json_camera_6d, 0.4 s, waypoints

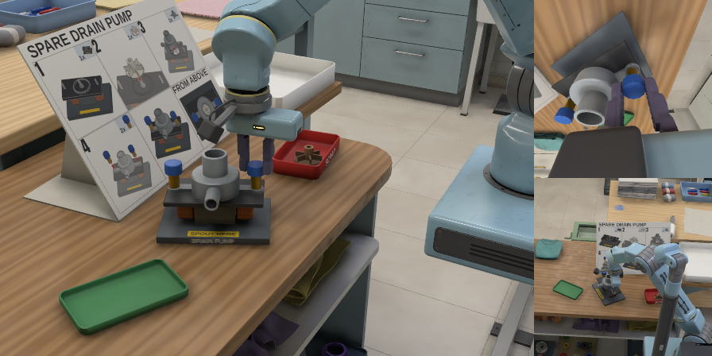R -28 -23 1008, 0 88 47, 94 16 -29, 25. Camera 547, 1 -89 -46
{"arm": {"position": [-0.028, -0.023, 1.008], "rotation": [0.332, -0.438, 0.835, 0.943, 0.159, -0.292], "gripper": 0.025}}

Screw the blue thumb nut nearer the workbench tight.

{"arm": {"position": [-0.026, -0.025, 1.012], "rotation": [0.667, -0.341, 0.663, 0.745, 0.326, -0.582], "gripper": 0.000}}
